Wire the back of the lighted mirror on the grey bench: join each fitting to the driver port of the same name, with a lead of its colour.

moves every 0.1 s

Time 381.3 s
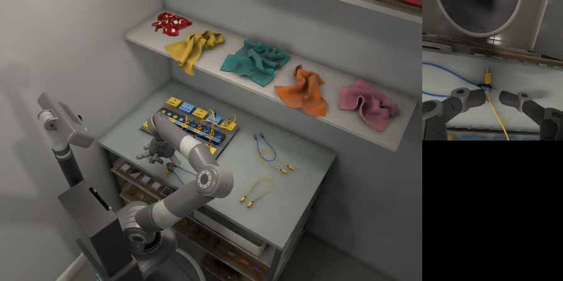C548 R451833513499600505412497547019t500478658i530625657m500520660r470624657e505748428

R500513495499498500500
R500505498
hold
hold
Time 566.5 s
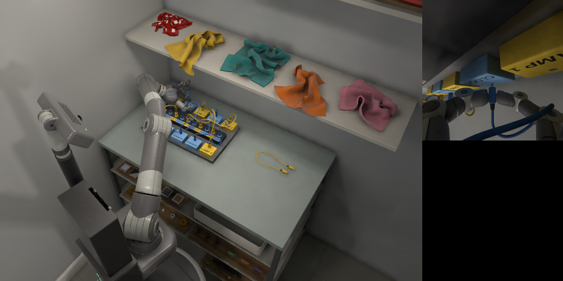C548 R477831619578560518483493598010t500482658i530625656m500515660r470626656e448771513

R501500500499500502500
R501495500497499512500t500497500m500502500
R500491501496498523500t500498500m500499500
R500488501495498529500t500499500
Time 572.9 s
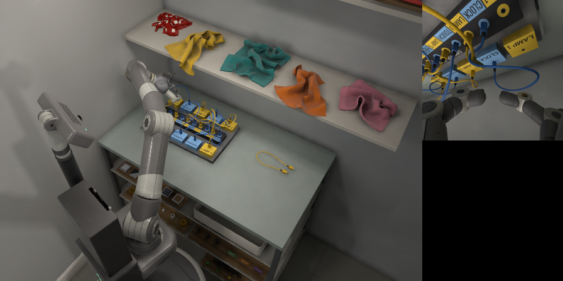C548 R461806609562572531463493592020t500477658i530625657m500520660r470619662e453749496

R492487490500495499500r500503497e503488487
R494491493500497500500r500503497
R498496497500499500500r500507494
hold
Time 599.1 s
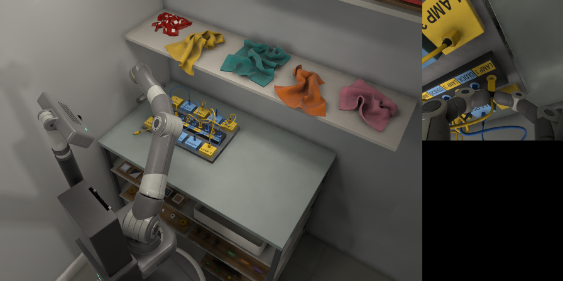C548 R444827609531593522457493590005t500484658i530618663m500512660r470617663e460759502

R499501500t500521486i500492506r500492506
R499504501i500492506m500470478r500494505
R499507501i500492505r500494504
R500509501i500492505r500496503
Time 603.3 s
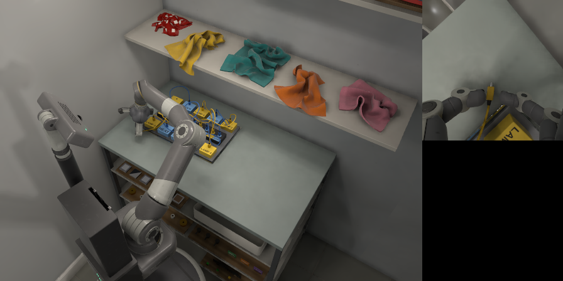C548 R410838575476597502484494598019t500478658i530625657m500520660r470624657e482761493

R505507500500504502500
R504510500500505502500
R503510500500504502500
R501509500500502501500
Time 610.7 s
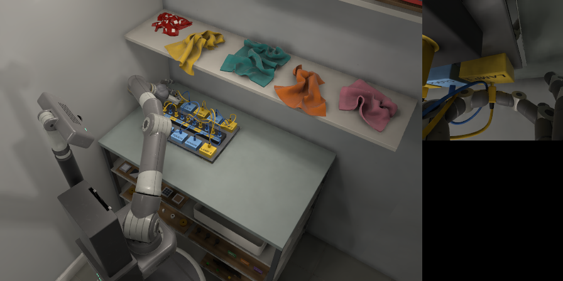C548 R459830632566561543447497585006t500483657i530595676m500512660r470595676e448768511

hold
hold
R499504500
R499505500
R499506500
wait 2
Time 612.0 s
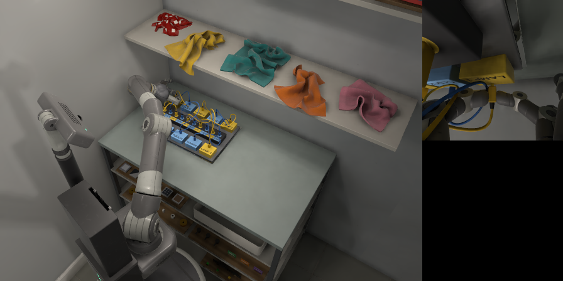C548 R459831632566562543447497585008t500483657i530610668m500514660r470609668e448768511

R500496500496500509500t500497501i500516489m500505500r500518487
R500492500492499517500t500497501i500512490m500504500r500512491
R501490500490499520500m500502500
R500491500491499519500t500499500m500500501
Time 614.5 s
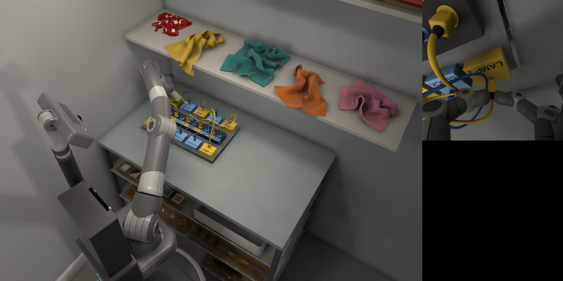C548 R459828631542585533447493585005t500484659i530607669m500512660r470607670e452772512

R501512502i500492504r500492505
R500513502500500500500i500492504r500493504
R501516502i500493504r500496502
R502516502
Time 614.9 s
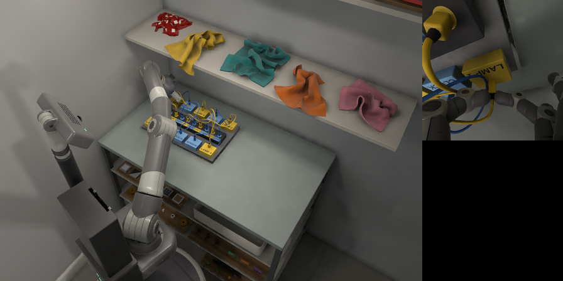C548 R459829631542584534447492585005t500484658i530598674m500513660r470599675e453772512

Ri500495503m500469478r500498501
hold
hold
R501507501
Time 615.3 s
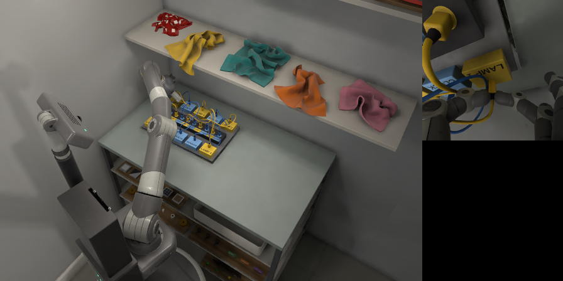C548 R459829631542584534447492585005t500484658i530595676m500513660r470598675e453772512

R500500500e502502500
R500499500e503501500
hold
hold
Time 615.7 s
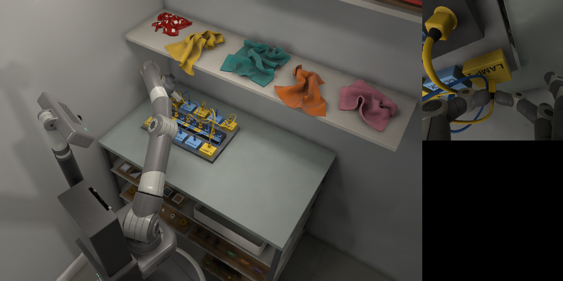C548 R459829631542585533447493585005t500485659i530594676m500512661r470598675e454772513

hold
R501498500i500501500
R500497500t500511492i500508496m500480486r500506496
Rt500493498i500519490m500504497r500518488
Rt500480502i500522486m500521501r500520487
R497497498t500477501i500517489m500526502r500519487
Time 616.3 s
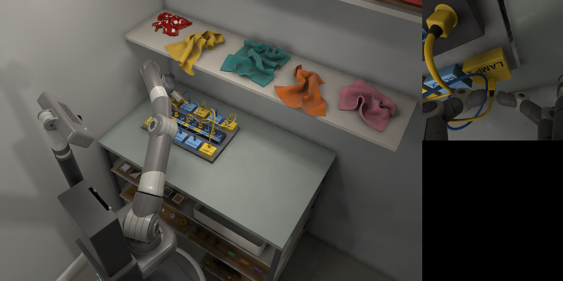C548 R459828631542585533447493585024t500475659i530614666m500522660r470615665e453772512

R494496496t500482502i500508494m500521503r500513490
R490493492501500499500t500491500i500507494m500509500r500507494
R486490490501500498500t500497500m500502500
R484486488501500498500t500499500i500506495
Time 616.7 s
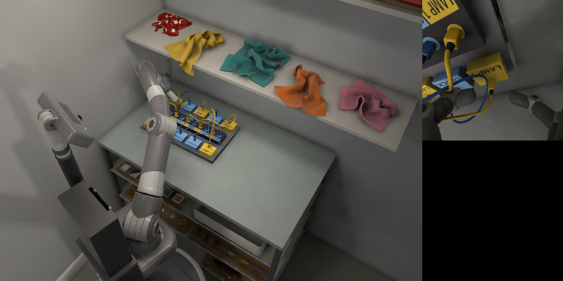C548 R454824628543583534447493585050t500462659i530621660m500536661r470624657e453768510

R484483486501500498500
R486479483501499498500
R486477481501499498500
R485475478501499498500
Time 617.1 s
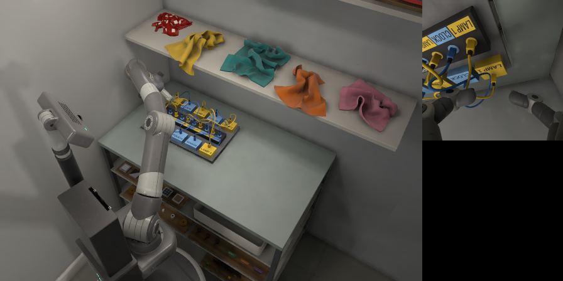C548 R447815620546581537446493584051t500462659i530625657m500536662r470625657e452758504

R483474474e502478481
R482474469499500502500
R481476465497500504500
R479477459494501506500
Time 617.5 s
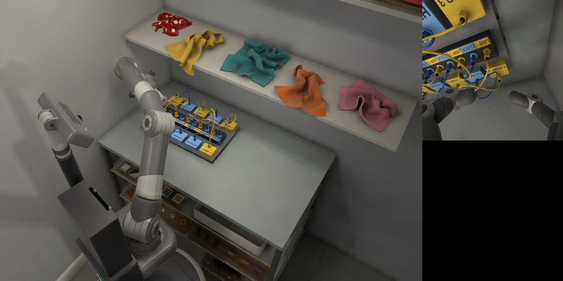C548 R438804606543583536445493583051t500462659i530625657m500536662r470625657e453748494

R477478454492502509500
R476480451491503511500e505482477
R477482449491504512500
R478487448491506512500
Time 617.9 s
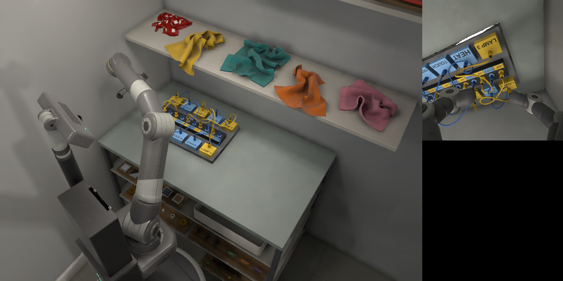C548 R427796584530592524450494586051t500462659i530625657m500536662r470625657e455738483

R478490447491507512500
R479494446492508512500e508486473
R481497445493509511500e509486471
R482498447493509510500e507486469
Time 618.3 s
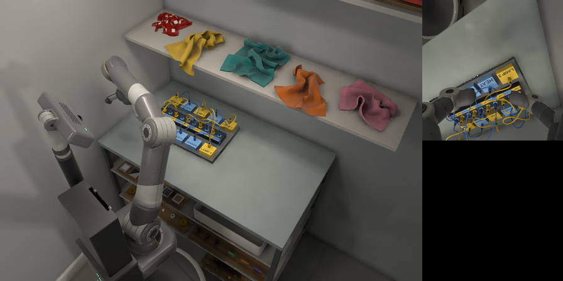C548 R418794560517598513462495592051t500462659i530625657m500536662r470625657e457731469

R482499452494509510500e504487470
R487500464495507508500e503491476
R492499476497505506500e502495484
R496499489
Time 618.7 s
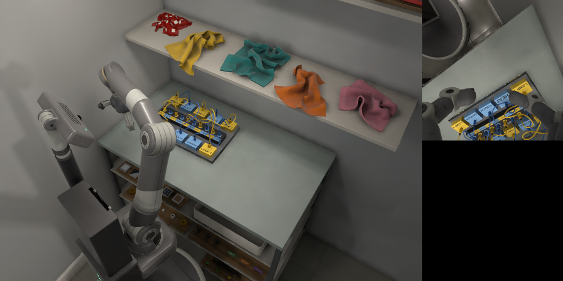C548 R412794546508599507471495596050t500462659i530625657m500536662r470625657e458726458

hold
R500500500
hold
R500500500499500500500
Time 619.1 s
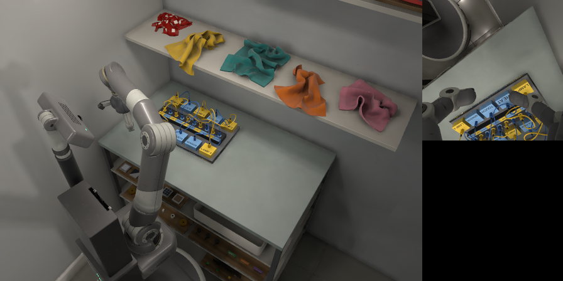C548 R412794546508599506471496596050t500462659i530625657m500536662r470625657e458726457

R500500500
hold
hold
hold
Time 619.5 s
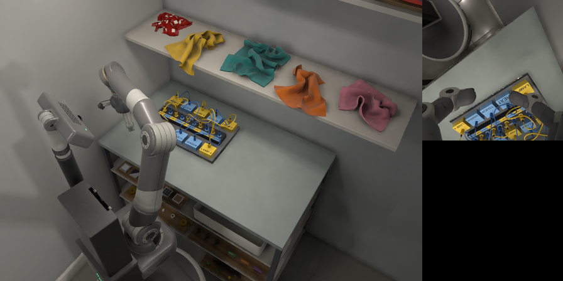C548 R412794546508600506471497596050t500462659i530625657m500536662r470625657e458726458

hold
hold
hold
hold
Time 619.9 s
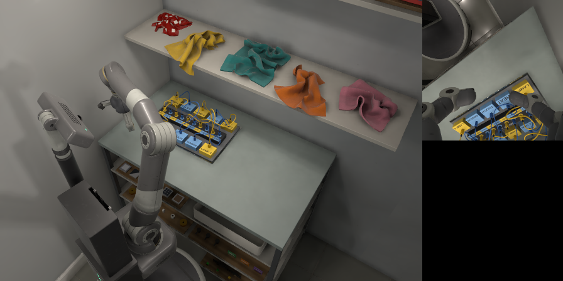C548 R412794546508600506471497596050t500462659i530625657m500536662r470625657e458726458

done
